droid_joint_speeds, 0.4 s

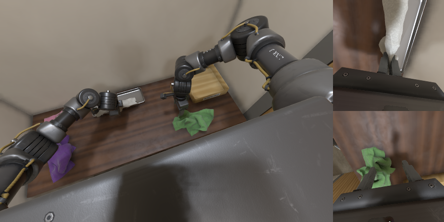R joints 74 27 -118 94 -55 -17 66, 456 -217 101, 0 0 -100, 100 -1 0, 70. L joints 44 15 -64 74 -52 -58 14, 582 107 94, 40 0 -92, 91 -11 40, 6. Torso joints 944. Base. Camera 110 -22 820, 43 -16 -89, -34 -94 0

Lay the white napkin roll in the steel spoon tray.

[0.00, 0.00, 0.00, 0.00, 0.00, 0.00, 0.00, 0.36, 0.03, 0.03, -0.11, -0.02, 0.22, 0.05, -0.10, 0.95, 0.000, 0.000, 0.000, 0.000]
